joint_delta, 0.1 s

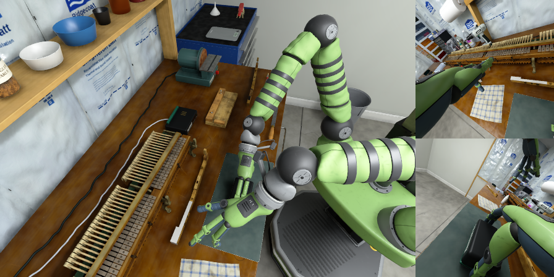R joints 19 9 13 130 72 21 -122, 541 -195 932, 19 19 -96, 69 67 27, 112, tips 13 -14 146, 23 114 143, 7 114 143. L joints -51 36 -26 76 -25 50 39, 677 -35 1111, 0 0 -100, -100 0 0, 4, tips 82 -113 83, 27 -162 112, 8 -101 155. Torso joints 375. Camera 837 142 1720, -29 -60 -75, -89 45 -2

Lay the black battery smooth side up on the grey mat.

R504499502501512504486485t502540504i498470503m500481501 L500500500500500500500501i500500500m500500500
